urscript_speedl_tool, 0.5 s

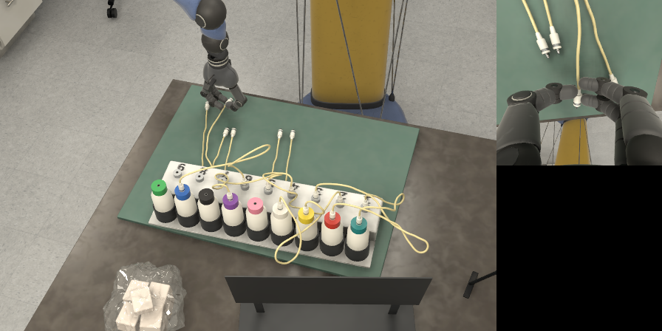R -193 1504 1499, 1 100 -1, -86 1 52, 2, tips 0 -14 158, 15 8 160, -15 13 161. Base. Camera 1548, -6 77 64, 100 8 0

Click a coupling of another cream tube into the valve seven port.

speedl(in_tool([0.004, -0.001, -0.013, 0.00, 0.00, 0.00]), a=5)
rq_move(255)
set_thumb([0.000, 0.000, 0.000])
set_index([0.000, 0.000, 0.000])
set_middle([0.000, 0.000, 0.000])
set_base([0.000, 0.000, 0.000])
